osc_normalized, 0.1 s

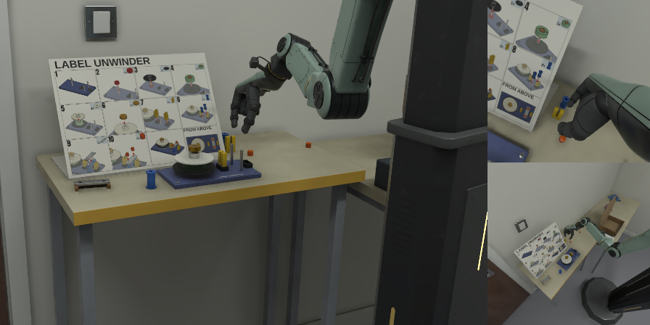R 658 -143 933, 4 27 -96, 99 -16 0, 25, tips 19 26 149, 19 87 150, 8 52 89, -13 49 80. Base. Camera -688 893 1372, 75 -59 -31, -61 -79 4

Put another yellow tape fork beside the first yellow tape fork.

[0.029, -0.022, -0.007, 0.008, 0.000, -0.004, 0.56, 0.000, 0.000, 0.000, 0.000, 0.000, 0.000, 0.000, 0.000, 0.000, 0.000, 0.000, 0.000, 0.000, 0.000, 0.000]
